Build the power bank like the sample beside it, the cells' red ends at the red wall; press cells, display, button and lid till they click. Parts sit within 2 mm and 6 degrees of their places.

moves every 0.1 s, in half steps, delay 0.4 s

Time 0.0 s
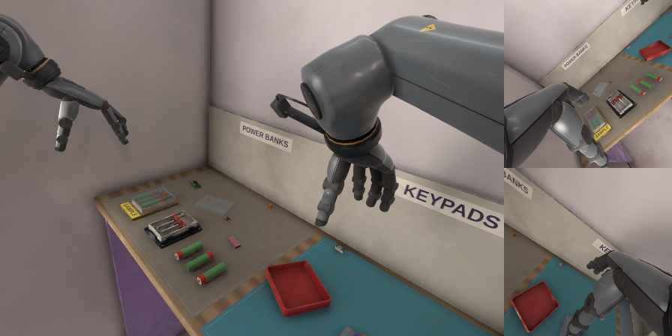C525 R541556342500600500579500562096t517487622i529606624m506607625r482607621e545514240 L417553388500600501421500439096t517513622i529394623m506393625r482393621e356572331

hold
R500496500 L500496500
R500488500e500490500 L500488500e500490500
R500478500e500478500 L500478500e499478498
R500468500e500466500 L499468498e499468498
R499460498e500460500 L499460498e501460502
R499450498e500456500 L500450500e500454506
R500450500e500456500 L500450500e500454506
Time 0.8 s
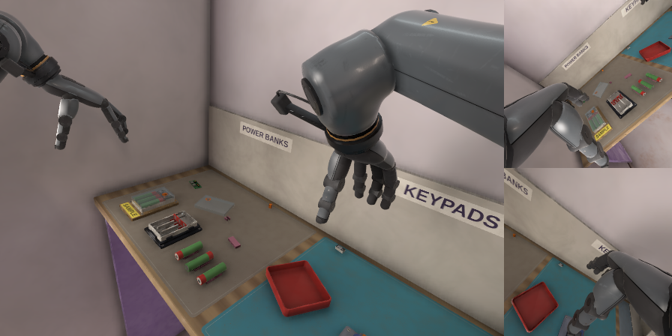C525 R541553342500600500579500562096t517487622i529606624m506607625r482607621e545512240 L417550388500600501421500439096t517513622i529394623m506393625r482393621e356569332

R500456500e500458500 L500456500e501458502
R500458500e500458500 L500458500e500458500
R500460500e500460500 L500460500e499460498
R500460500e500460500 L500460500e500460500
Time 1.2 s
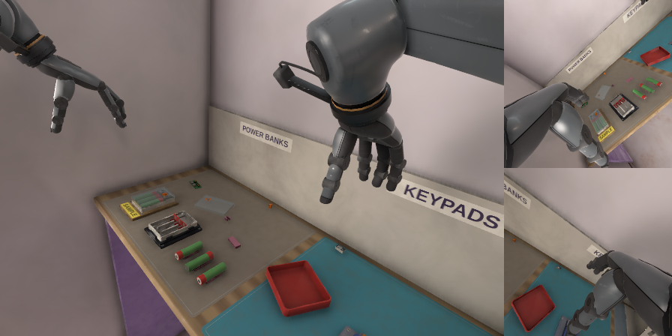C525 R541542342501600500579499562096t517487622i529606624m506607625r482607621e545502240 L417539387500600501421500439096t517513622i529394623m506393625r482393621e356560333

R499462498e500460500 L500462500e499462498
R499460498e500460500 L500458500e500460500
R500460500e500460500 L499460498e499460498
R500458500e500458500 L499458498e500460500
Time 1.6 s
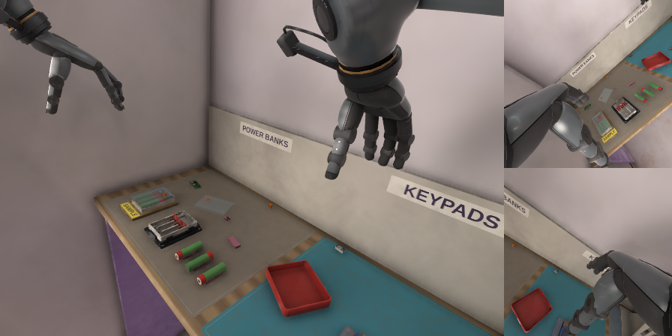C525 R541534342500600500579500562096t517487622i529606624m506607625r482607621e545494240 L417531388500600501421500439096t517513622i529394623m506393625r482393621e356551333

R500462500e500460500 L500462500e500462500
R500464500e500462500 L500462500e500462500
R500462500e500462500 L500462500e500462500
R500460500e500462500 L500460500e500460500
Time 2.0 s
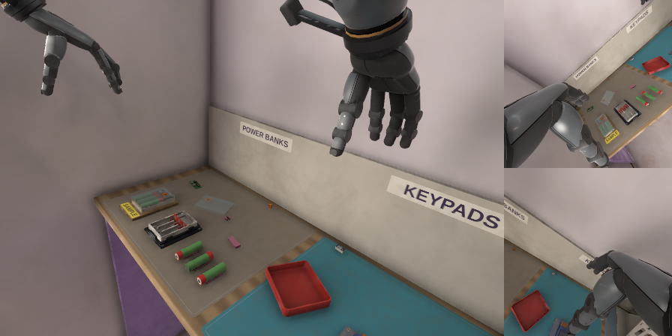C525 R541524342500600500579499562096t517487622i529606624m506607625r482607621e545485240 L417521387500600501421500439096t517513622i529394623m506393625r482393621e356542333

R500460500e500462500 L500462500e499460498
R499460498e500460500 L499460498e499460498
R499458498e500458500 L499458498e500460500
R500460500e500460500 L500460500e500460500
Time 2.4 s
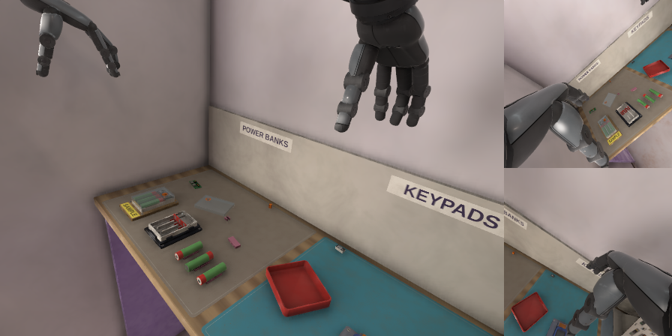C525 R541517342500600500579499562096t517487622i529606624m506607625r482607621e545476240 L417514388500600501421500439096t517513622i529394623m506393625r482393621e356534333

R500462500e500462500 L500462500e500462500
R500468500e500464500 L500468500e501464496
R500476500e502468499 L502476499e499470492
R500486500e502480499 L502486499e500482494
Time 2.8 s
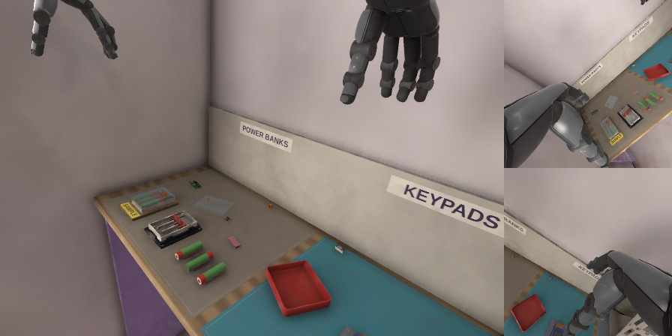C525 R541508342500600500579499562096t517487622i529606624m506607625r482607621e545468240 L417505387500600501421500439096t517513622i529394623m506393625r482393621e356525333

hold
hold
hold
R500498500
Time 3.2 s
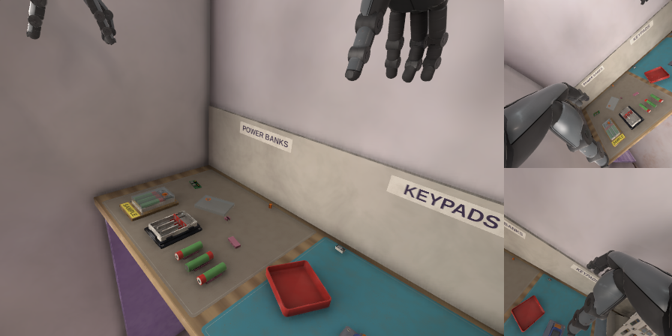C525 R541503342500600500579500562096t517487622i529606624m506607625r482607621e545461240 L417500387500600501421500439096t517513622i529394623m506393625r482393621e356519331

hold
Lm500501500
Lm500515500r501508501
Lm500547486r503537497
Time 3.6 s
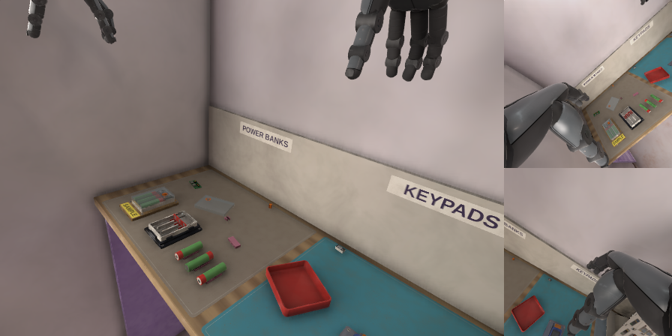C525 R541503342500600500579500562096t517487622i529606624m506607625r482607621e545461240 L417500388500600501421500439096t517513622i529394623m506393625r482393621e356519331

Li500501500m500555466r505562472
Lm500543454r504556453
Lm500519464r502529451
Lm500506482
Lm500502494r500500490
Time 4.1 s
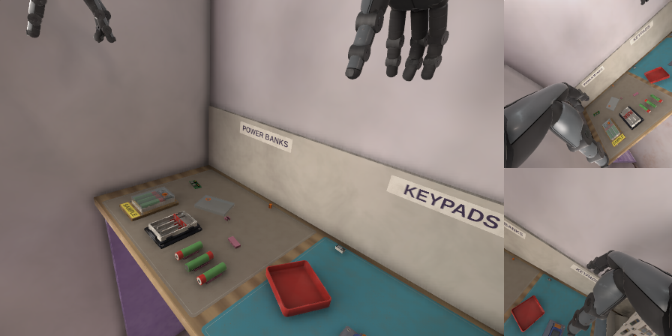C525 R541503342500600500579500562096t517487622i529606624m506607625r482607621e545461240 L417500388500600501421500439080t517513622i529394624m506437612r485431617e356519331

Lr500500496
L505506502t500495502i499510502r500500498e492496494
L513520508500498500500t500489502e481486488
L529542515i499508501e480486486
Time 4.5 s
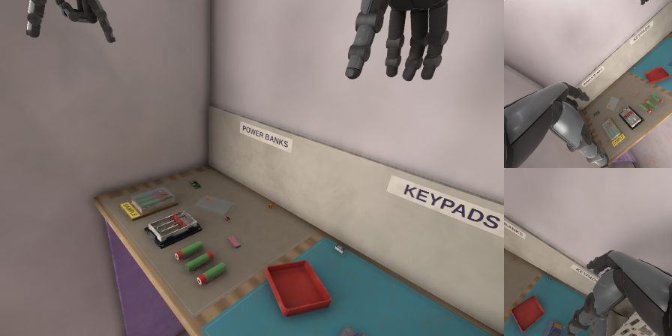C525 R541503342500600500579499562096t517487622i529606624m506607625r482607621e545461240 L417500388500600501421500439071t517513622i529395624m506456576r487460569e356519331

L545564524500496500500i500504500
L555578529500494500500t499500500i500499500
L560584532500494500500t500491501i499509501m500500498r500500499
L563586528500494500500t500499500i500502500m500500499r500499500e521522505
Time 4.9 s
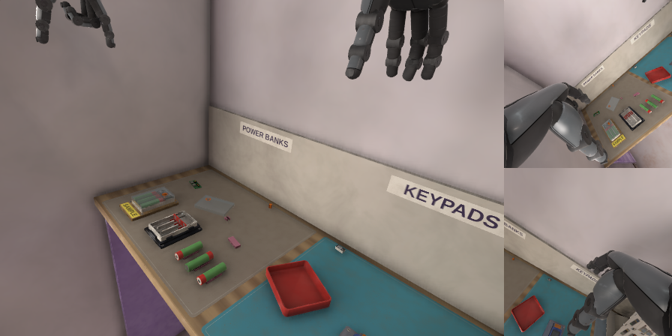C525 R541503342500600500579499562096t517487622i529606624m506607625r482607621e545461240 L421505389500600500422500438057t517504624i528405625m506456575r487460567e353517330

L562588520501494497500t501494501i500506501r500500499
L561590510501494497500t501482500i499517499m500500498r500500498
L559590498502494499500t500499500i500501500m500500501r500500501
L559590485502494499500t500493500i500507500m500500499r500500499
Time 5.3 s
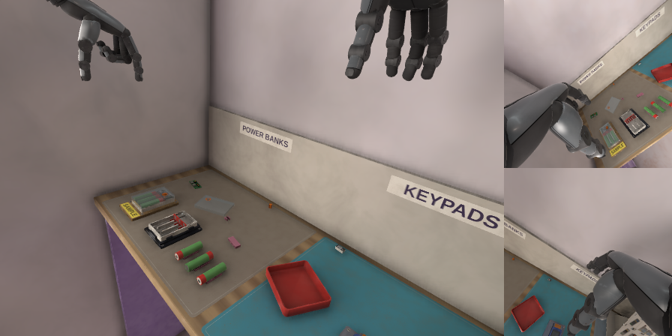C525 R541503342500600500579499562096t517487622i529606624m506607625r482607621e545461240 L433522396499600499424499435048t517498625i527410626m506456574r487460566e355519330

L557590475499494498500t499512498i501487499m500500502r500500502
L554588466499494498500t500509499r500500501
L551586458500494500500
L548584451500494500500
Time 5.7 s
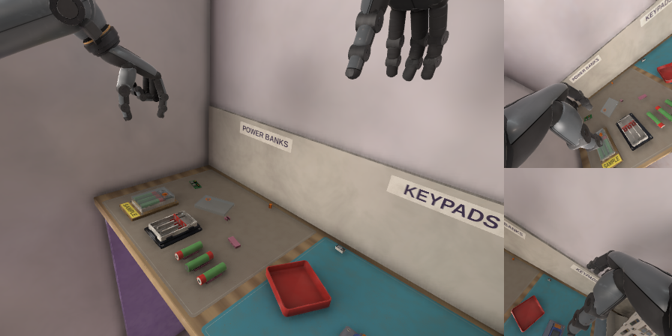C525 R541503342501600500579499562096t517487622i529606624m506607625r482607621e545461240 L446542396499600500427499431039t517492625i527416626m506456574r487460566e359524330

L547582447502494499500
L545584448501494497500
L546584450499494498500
L548584449500494500500
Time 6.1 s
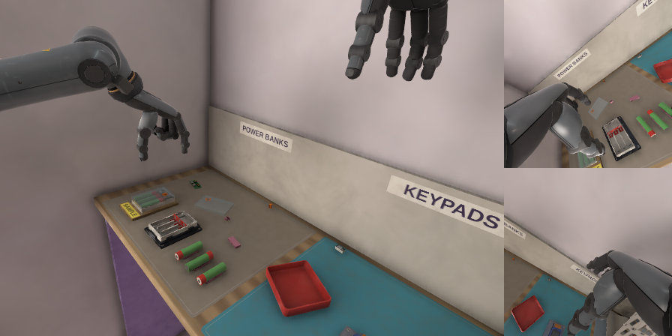C525 R541503342500600500579500562096t517487622i529606624m506607625r482607621e545461240 L457560388499600499431499428052t517500624i528408625m506456575r487460567e363530326

L548584449500494500500
L544580450500494500500
L539570456500496500500
L532556465
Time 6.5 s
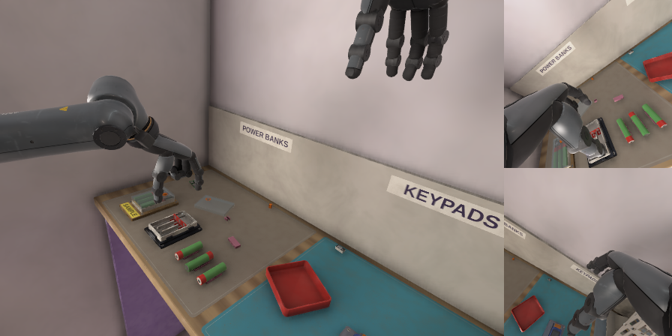C525 R541503342501600500579499562096t517487622i529606624m506607625r482607621e545461240 L467579377500600499434499425052t517501624i528407625m506456575r487460567e370538319

L519538476499498498500
L510520488
L502508495500498500500
hold
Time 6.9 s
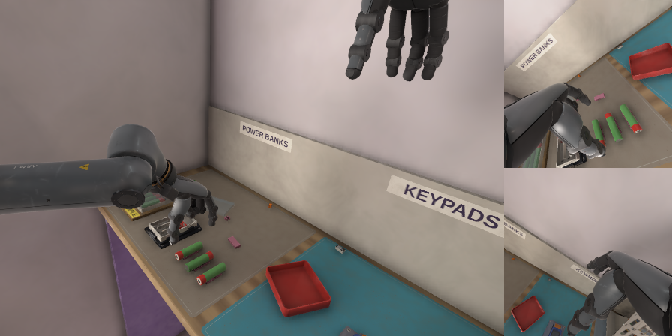C525 R541503342500600500579500562096t517487622i529606624m506607625r482607621e545461240 L475594367499600499436499423052t517501624i528407625m506456575r487460567e377544312

hold
hold
hold
L501516502
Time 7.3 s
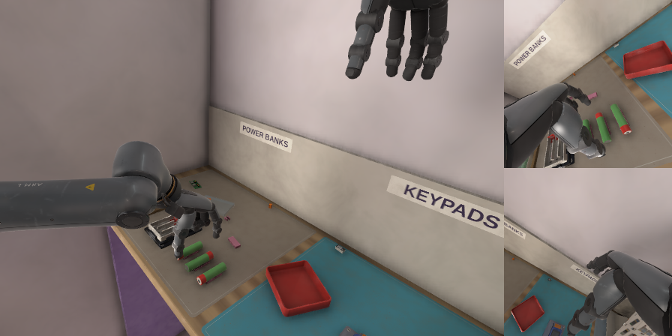C525 R541503342500600500579500562096t517487622i529606624m506607625r482607621e545461240 L477597366500600499437499422052t517501624i528407625m506456575r487460567e379545311

L503534503
L503542501500498500500
L503540501t500499500i500503500
L500534500t500496500i500505500
L500524500i500505500
L499514498t500497500i500505500
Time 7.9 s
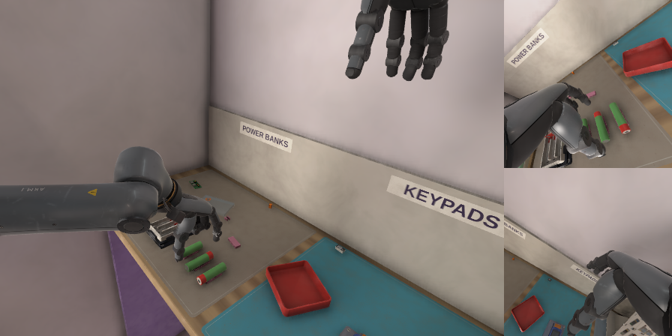C525 R541503342500600500579499562096t517487622i529606624m506607625r482607621e545461240 L477601366500600499437499422052t517501624i528407625m506456575r487460567e380546310

Lt500497500i500505500
Lt500497500i500505500
Lt500497500i500505500
Lt500497500i500505500
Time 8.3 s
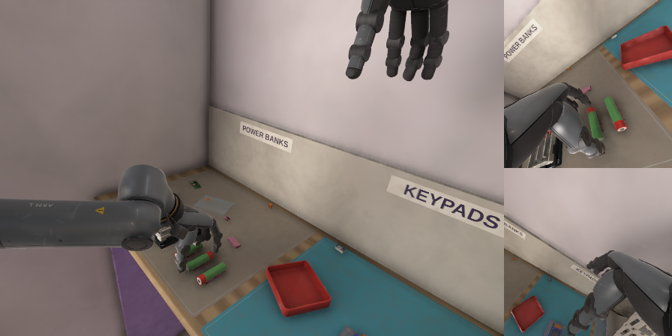C525 R541503342500600500579500562096t517487622i529606624m506607625r482607621e545461240 L477608366500600499438499422046t517497624i527412625m506456575r487460567e381547309

Lt500498500i500503500
Lt500493500i499508500m500500497r500500498
Lt500488500i499512499r500500497
Lt501487500i499512499m500500497
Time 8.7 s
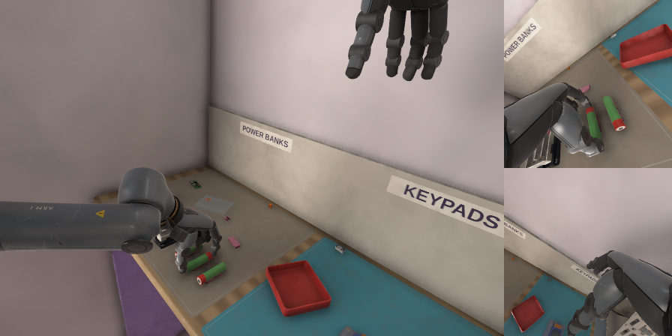C525 R541503342500600500579500562096t517487622i529606624m506607625r482607621e545461240 L477608366500600499438499422042t517495624i527417625m506456575r487460567e381547309

Lt501486500i499513499m500500497r500500497
Lm500500497r500500497
Lm500500497
L500496500m500500497r500500497
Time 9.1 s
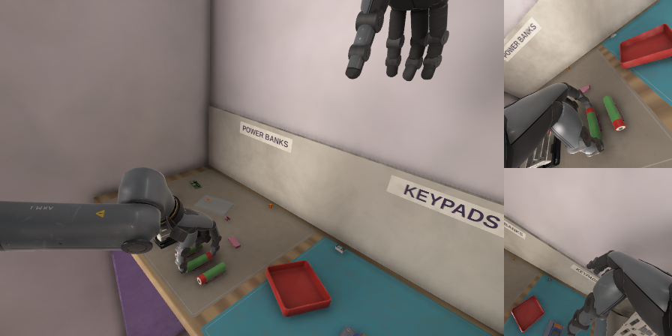C525 R541503342500600500579500562096t517487622i529606624m506607625r482607621e545461240 L477608366500600499438499422041t516494624i527418625m506456573r487460565e381547309

L500484500e493498509
L499470503i499513498m500500497r500500497
L496448506
L488434513t503486499m500500497r500499498
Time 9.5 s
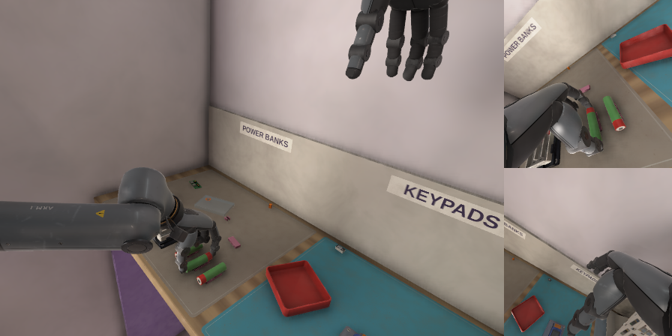C525 R541503342500600500579500562096t517487622i529606624m506607625r482607621e545461240 L477608366500600499438499422040t516494624i527419625m506456569r487460561e381547309

L469444532
L451464554500498500500
L439482567t502486500m500499499r500499499
L435490572
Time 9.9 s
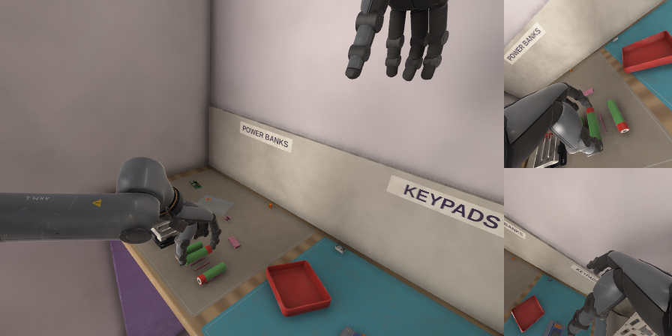C525 R541503342500600500579500562096t517487622i529606624m506607625r482607621e545461240 L477600367500600499438499422040t516494624i527419625m506456566r487460558e378545311

L435500572500498500500
L436508570
L443510561500498500500
L452510551e480476520
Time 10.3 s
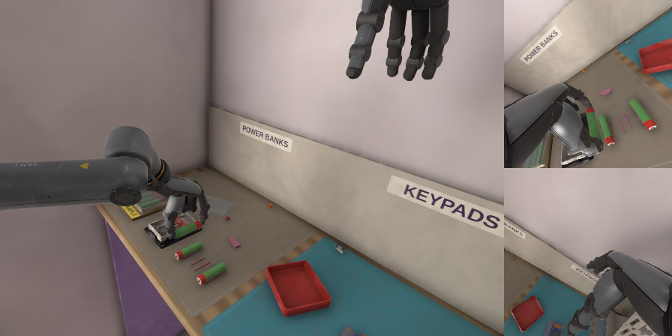C525 R541503342500600500579500562096t517487622i529606624m506607625r482607621e545461240 L464593381500600499438499421041t516494624i527419625m506455564r487458557e371540316

L464510536
L478506523
L491502510
hold
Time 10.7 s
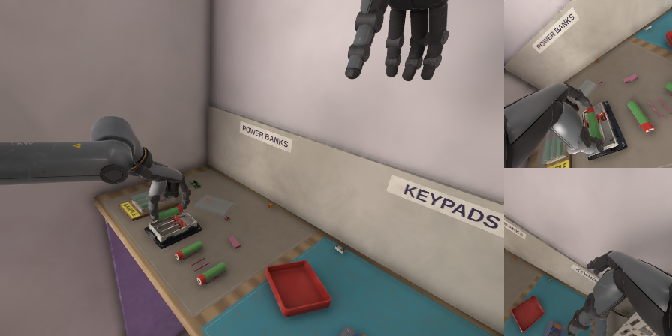C525 R541503342500600500579499562096t517487622i529606624m506607625r482607621e545461240 L453594393500600499439499421041t516494624i527419625m506455564r487458557e366535321

hold
hold
hold
L502516499500498500500
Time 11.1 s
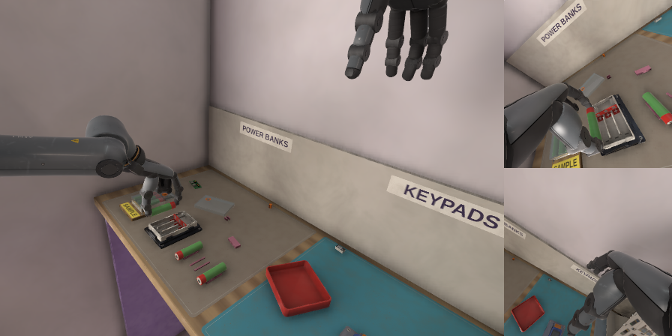C525 R541503342500600500579500562096t517487622i529606624m506607625r482607621e545461240 L449595397500600499439499420041t516494624i527419625m506455564r487458557e365534322

L502530499501496502500
L504532499
L502524499
L500518500
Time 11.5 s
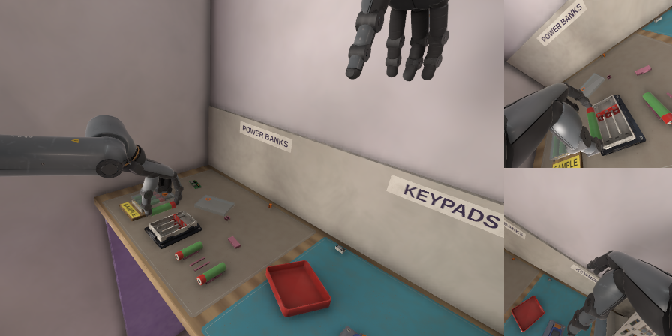C525 R541503342500600500579499562096t517487622i529606624m506607625r482607621e545461240 L449597397500600499440499420041t516494624i527419625m506455564r487458557e365534321

L500514500t502490500i499510499
L500508500t501496500i500503500
Lt500501500i500499500
Li500498500
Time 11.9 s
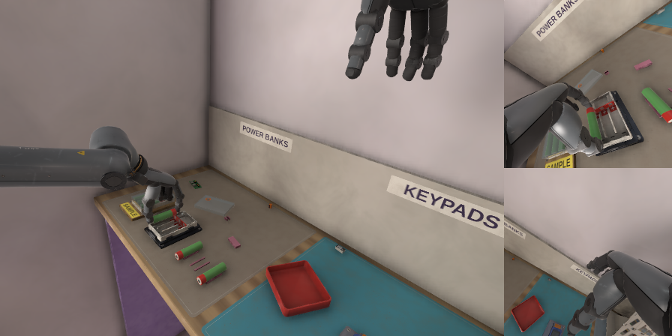C525 R541503342500600500579500562096t517487622i529606624m506607625r482607621e545461240 L449603397499600499441499419041t516494624i527419625m506455564r487458557e368536320

Lt500501500i500498500
Lt500501500i500497500
Lt500504500i500494500m500500502r500501502
L500500500i501493500m500501505r500501505
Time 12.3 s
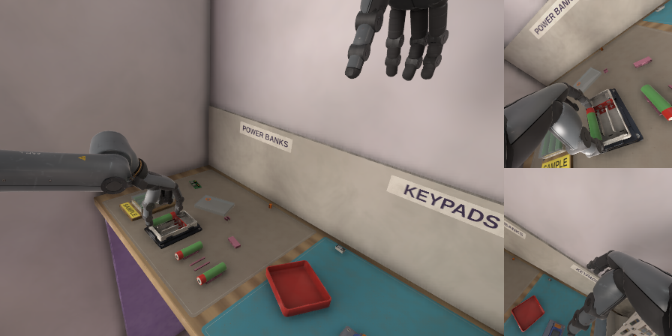C525 R541503342500600500579499562096t517487622i529606624m506607625r482607621e545461240 L449603397499600499441499419043t516496623i527418625m506455564r487458557e368537320

Lm500502507r500501505
Lt500499500m500501507r500501506
Lt501497500m500500506r500501505
hold
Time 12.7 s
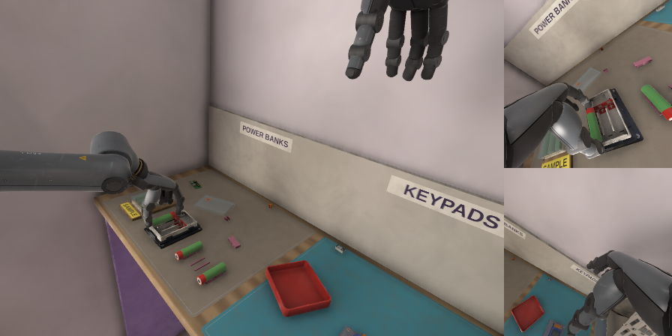C525 R541503342500600500579500562096t517487622i529606624m506607625r482607621e545461240 L449604397499600499441499419049t516499623i527413625m506455565r487458558e368537320

Lr500500502
Lm500500501r500500501
Lm500500501r500500501
L500498500
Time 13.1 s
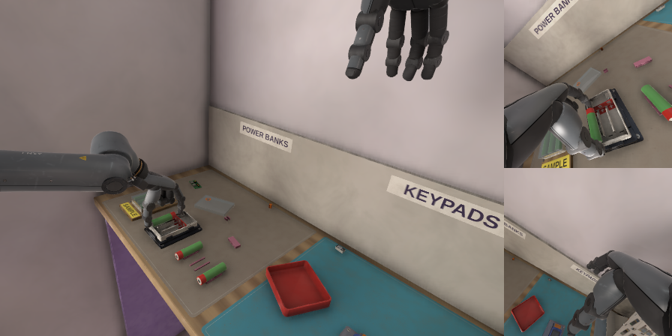C525 R541503342500600500579500562096t517487622i529606623m506607625r482607621e545461240 L450604397499600499441499419049t517499623i528410625m506457573r487460565e368537320

L500486500
L497476499
L486478486
L473486472
L464492464
L465498462
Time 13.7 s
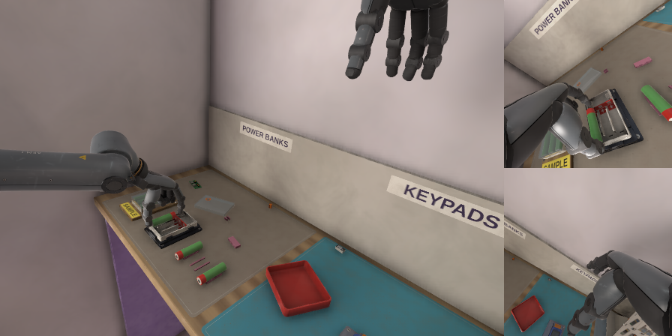C525 R541503342500600500579500562096t517487622i529606624m506607625r482607621e545461240 L449602397499600499441499419048t517498623i528410625m506456575r487460567e367536320

L475506473
L489514487
L497518497
L500520500
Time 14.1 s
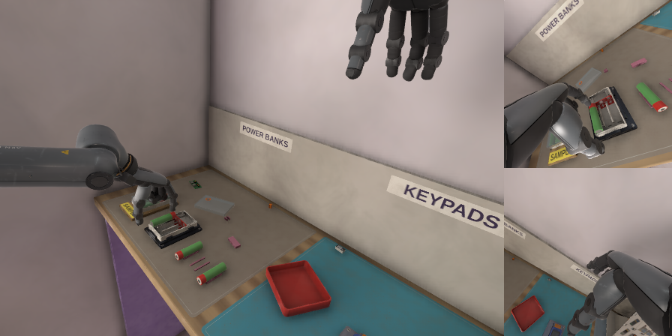C525 R541503342500600500579500562096t517487622i529606624m506607625r482607621e545461240 L444599391499600499441499419048t517498623i528410625m506456575r487460567e360533314

L499524498
L497526497
L497524499
hold
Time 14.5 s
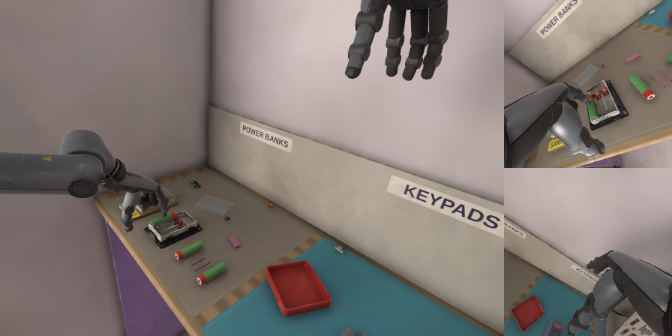C525 R541503342500600500579499562096t517487622i529606624m506607625r482607621e545461240 L441601389500600500441500419048t517498623i528410625m506456575r487460567e360534312

hold
Li500500501
L497514499
L498502501
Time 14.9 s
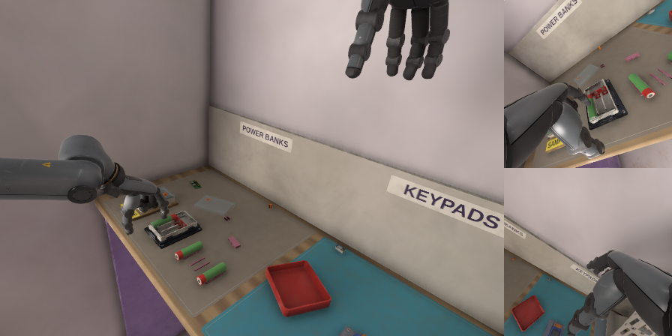C525 R541503341501600500579499562096t517487622i529606624m506607625r482607621e545461240 L441603388501600501441502419048t517498623i528410625m506456575r487460567e360534311

L502488499t500502500i500497500
L513474495
L528464488t500502500
L551474475498502501500
L570490464500504500500
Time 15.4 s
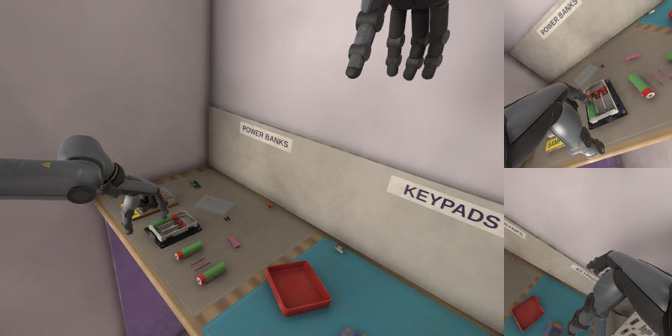C525 R541503341500600500579499562096t517487622i529606624m506607625r482607621e545461240 L441602388500600500441500419049t517498623i528409625m506456575r487460567e360534311

L581500458500504500500
L583500460500504500500
L574500465500504500500e541524509
L560502472
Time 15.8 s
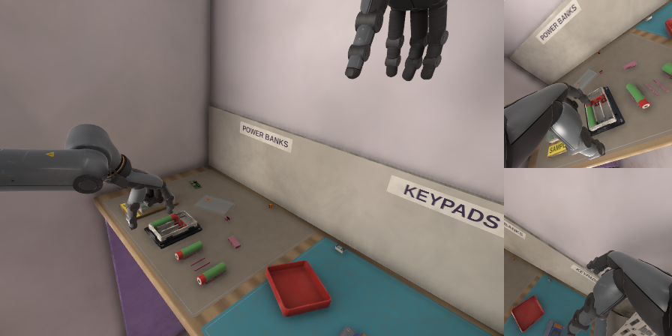C525 R541503342501600500579499562096t517487622i529606624m506607625r482607621e545461240 L449597385499600499440499420052t517500623i528407625m506456575r487460567e364537312

L539502480500502500500
L525500487
L513498493
hold
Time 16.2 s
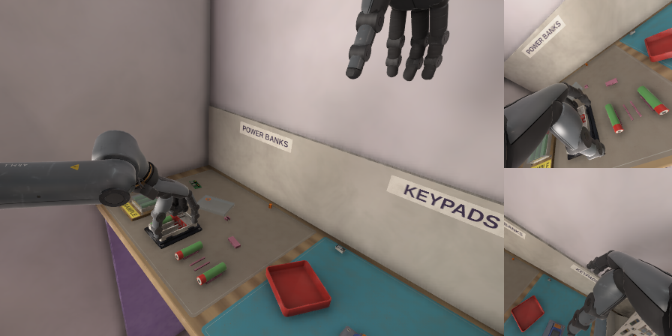C525 R541503342500600500579500562096t517487622i529606624m506607625r482607621e545461240 L465597377499600500438499422052t517500623i528407625m506456575r487460567e373542313

hold
hold
hold
L497518499
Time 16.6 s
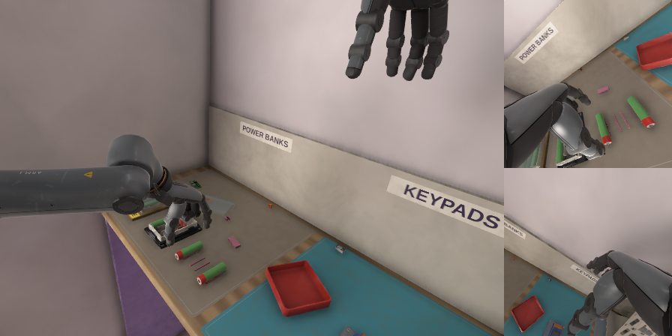C525 R541503342500600500579499562096t517487622i529606624m506607625r482607621e545461240 L470597374499600500438499422052t517500623i528407625m506456575r487460567e375543313

L499534498
L500542500
L501540502t500497500i500502500
L500534500t500494500i500504500
L499524498
